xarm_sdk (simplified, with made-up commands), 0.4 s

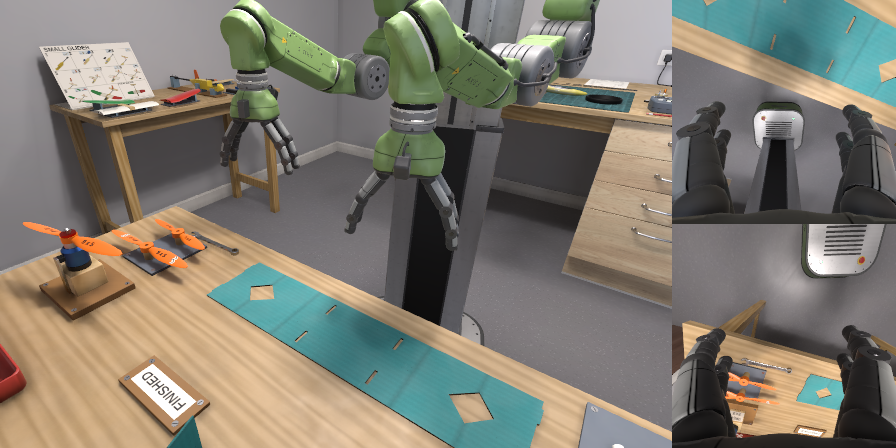R 340 -369 138, 0 0 -100, 0 100 0, 126, tips 18 -74 147, 18 74 147, -18 74 147, -18 -74 147. L 529 -37 137, 0 0 -100, 0 -100 0, 126, tips 18 74 147, 18 -74 147, -18 -74 147, -18 74 147. Base. Camera 1039 18 418, -84 -26 -48, -30 95 1
right.set_servo_cartesian([339.8, -368.8, 137.7, -180.0, -0.1, 180.0])
right.set_gripper_position(850)
right.move_thumb(18.4, -73.8, 146.7)
right.move_index(18.4, 73.6, 146.7)
right.move_middle(-18.4, 73.6, 146.7)
right.move_ring(-18.4, -73.6, 146.7)
left.set_servo_cartesian([528.5, -36.7, 136.6, -179.9, 0.2, 0.0])
left.set_gripper_position(850)
left.move_thumb(18.4, 74.0, 146.6)
left.move_index(18.4, -74.1, 146.5)
left.move_middle(-18.4, -74.1, 146.5)
left.move_ring(-18.4, 74.1, 146.5)
base.move(0.0, 0.0, 0.0)

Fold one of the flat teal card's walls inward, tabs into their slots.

right.set_servo_cartesian([339.8, -369.3, 137.4, -180.0, 0.0, 180.0])
left.set_servo_cartesian([528.5, -37.2, 136.6, -179.9, 0.1, 0.0])
base.move(58.4, 68.1, -10.7)
